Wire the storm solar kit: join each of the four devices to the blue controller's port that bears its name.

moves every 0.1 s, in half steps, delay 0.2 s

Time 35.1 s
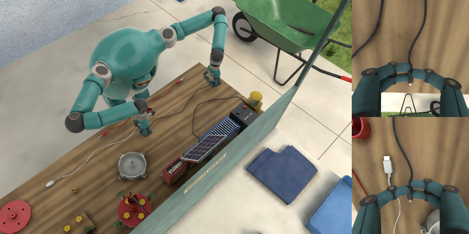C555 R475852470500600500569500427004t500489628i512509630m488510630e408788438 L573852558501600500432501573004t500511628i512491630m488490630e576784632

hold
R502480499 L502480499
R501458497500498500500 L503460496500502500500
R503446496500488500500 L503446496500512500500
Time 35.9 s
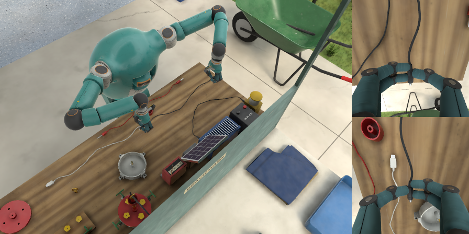C555 R476840469500600500576500435004t500489628i512509630m488510630e407783439 L573839557500600500440500580004t500511628i512491630m488490630e576782632

R510450490500464500500 L505450488500534500500
R515454482500464500500 L508454482500536500500
R519458476500464500500 L513458474501536502500
R522464470497464499500 L516464466500536500500
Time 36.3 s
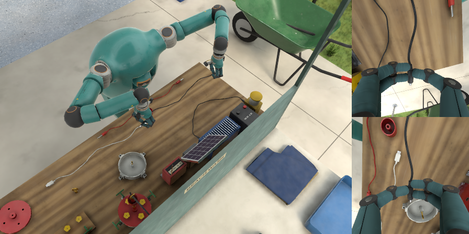C555 R478828467500600501591500458004t500489628i512509630m488510630e408779440 L574828555500600499463501593004t500511628i512491630m488490630e576780630

R525472463497464499500 L519472460500534500500
R528482459500464500500 L521480456500534500500
R531488458500464500500 L523486455500534500500
R532494455499464498500 L522494453500534500500
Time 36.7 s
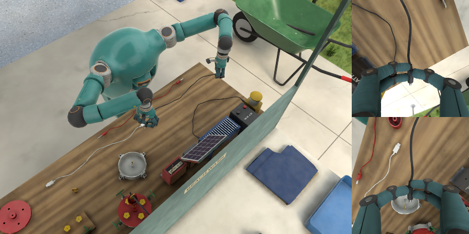C555 R483821460500600500599500484004t500489628i512509630m488510630e412779440 L577821548499600500489500599004t500511628i512491630m488490630e579780621

R533500457499464498500 L522500453499536498500
R531504458498464501500 L522504453499536498500
R532508459498464501500e529504498 L521506452500534500500e505504451
R538514465499464498500 L515512448500534500500
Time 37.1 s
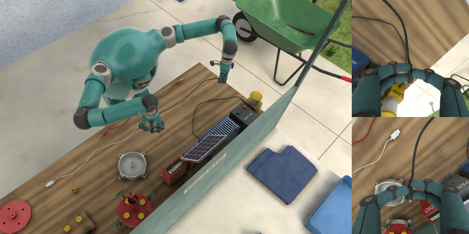C555 R490820450500600501599500511004t500489628i512509630m488510630e418781439 L582820538499600500516500599004t500511628i512491630m488490630e582782610

R544518471499464498500 L507518442499536498500
R551524485497466499500 L495526437499536498500
R557532496497466499500 L486534433500534500500
R560538506499464498500 L478538432500534500500
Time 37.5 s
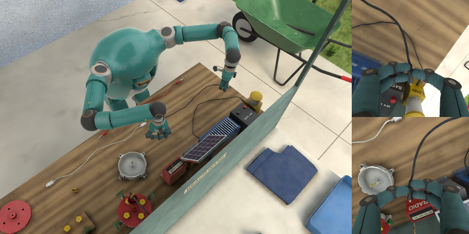C555 R497823444499600501594500535004t500489628i512509630m488510630e425783438 L585822527499600500538500592004t500511628i512491630m488490630e584784599

R561544514500464500500 L471542431498534501500
R557546521500464500500 L466546434497534499500
R555548525499466498500 L464548440499534498500
R550552525499476498500 L466550443500524500500e489518451
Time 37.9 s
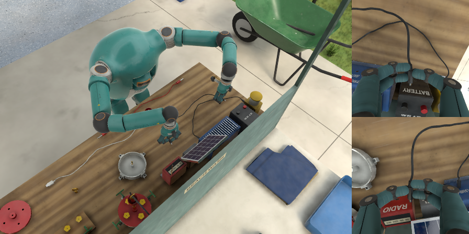C555 R512832445499600501579500561004t500489628i512509630m488510630e438787439 L580831511499600500563501577004t500511628i512492630m488490630e583789585

R546552520499488498500 L471552447500512500500
R536548512 L479548457
R526544506 L485546469
R516534500500500500500e512508505 L494534481
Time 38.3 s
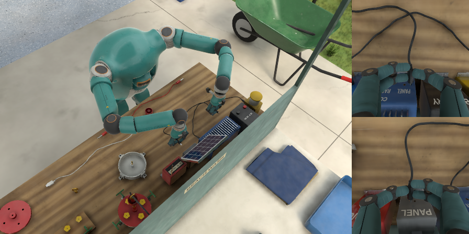C555 R522843450500600500569500572004t500489628i512509630m488510630e448793441 L573842499499600501575500567004t500511628i512492629m488490630e581794573

R510524497e504504503 L499524489
R504512498 L500512496
hold
R500500500
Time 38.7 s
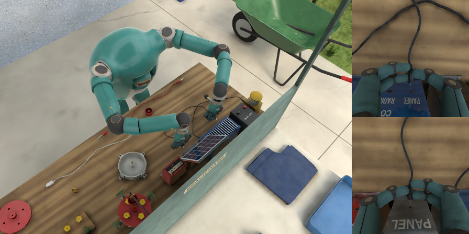C555 R525850450499600500569500572004t500489628i512509630m488510630e452796443 L572849495500600501574500567004t500511628i512492629m488490630e579797568

L500500500
hold
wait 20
R510506490 L515506490498502501500
R518512479499502498500 L528510480497502499500
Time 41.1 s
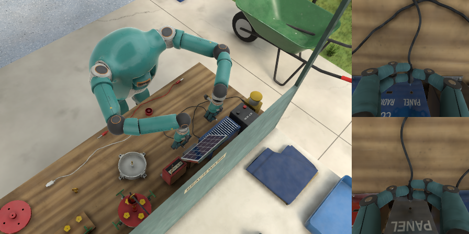C555 R525850450499600500569500572004t500489628i512509630m488510630e452796443 L572850495500600500574500567004t500511628i512492629m488490630e579798568

R519510480 L526510481499502498500
R513504486 L516504487
R509500491 L509500491
R507500492 L507500492
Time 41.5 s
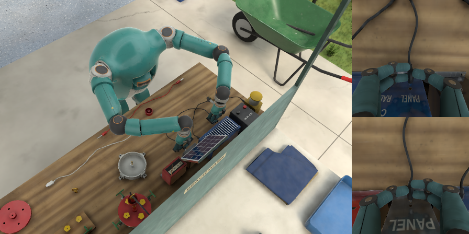C555 R528852447500600500570500572004t500489628i512509630m488510630e454798444 L576851492500600499575501566004t500511628i512492629m488490630e579799566

R509500491 L509500491
R509500491 L509500491
R506500494 L508500493
R504500495 L506500494
